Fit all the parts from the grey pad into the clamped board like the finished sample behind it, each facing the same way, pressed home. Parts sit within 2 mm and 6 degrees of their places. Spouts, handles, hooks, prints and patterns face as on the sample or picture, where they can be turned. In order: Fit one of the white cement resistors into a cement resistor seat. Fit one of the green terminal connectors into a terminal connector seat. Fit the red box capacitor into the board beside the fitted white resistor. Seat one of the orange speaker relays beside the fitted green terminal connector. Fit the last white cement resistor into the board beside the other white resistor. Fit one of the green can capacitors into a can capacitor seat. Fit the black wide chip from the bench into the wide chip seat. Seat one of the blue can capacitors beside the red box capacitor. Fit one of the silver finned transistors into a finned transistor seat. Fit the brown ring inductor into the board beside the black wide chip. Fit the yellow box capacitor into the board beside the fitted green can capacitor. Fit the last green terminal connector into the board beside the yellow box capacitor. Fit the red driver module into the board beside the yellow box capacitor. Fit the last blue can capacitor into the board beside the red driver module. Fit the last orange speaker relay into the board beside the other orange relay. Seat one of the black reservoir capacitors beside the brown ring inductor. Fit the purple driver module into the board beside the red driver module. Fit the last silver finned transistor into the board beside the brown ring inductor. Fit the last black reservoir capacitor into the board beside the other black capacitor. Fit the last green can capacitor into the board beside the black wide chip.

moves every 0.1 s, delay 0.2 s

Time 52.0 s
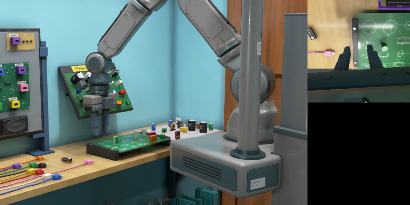C508 R452582638500600500558500581034e513463621

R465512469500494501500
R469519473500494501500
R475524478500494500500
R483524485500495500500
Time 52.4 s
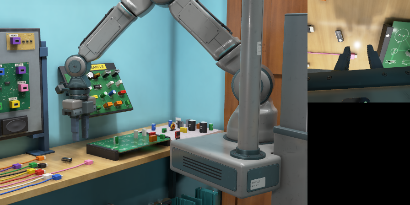C508 R435585623500600500550500586034e501472615

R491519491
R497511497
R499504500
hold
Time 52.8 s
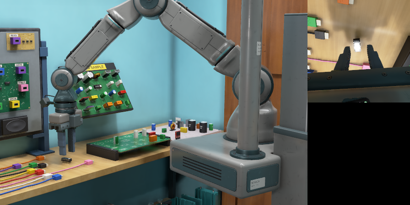C508 R429594618501600500545499589034e496478614

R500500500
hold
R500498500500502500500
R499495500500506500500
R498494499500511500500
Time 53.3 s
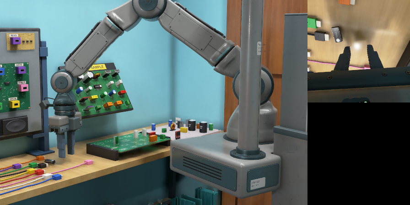C508 R429595618500600500546500589034e495478614

R496496498500516500500
R495498497500519500500
R494499497500520500500
R494499497500520500500
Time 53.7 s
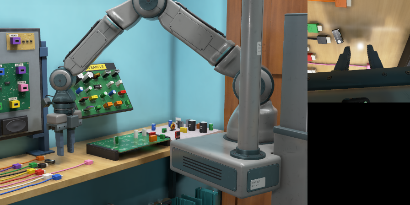C508 R428593617500600500561500580034e495478611

R495500497500520500500
R495500497500520500516
R494500498500521501500
R494500498500520501500
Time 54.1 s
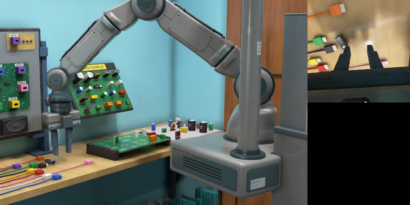C508 R426593616500600500581500559035e493480608

R494500498501520500500
R494500497500520500500
R494500497500520500500
R495500497500520500500
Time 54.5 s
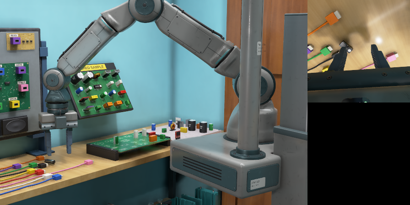C508 R423593615500600500593500537050e492481605

R495500497501520500500
R494500497500520500500
R494500498500520500500
R494499498500521500500
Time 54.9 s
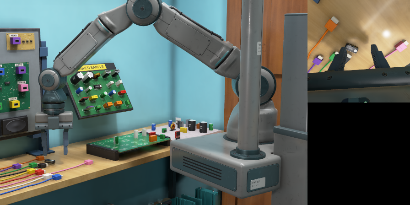C508 R421593613500600500600500505050e490483601

R495500497500520500500
R495501498500520500500
R495502498500519500500
R496503498501514500500
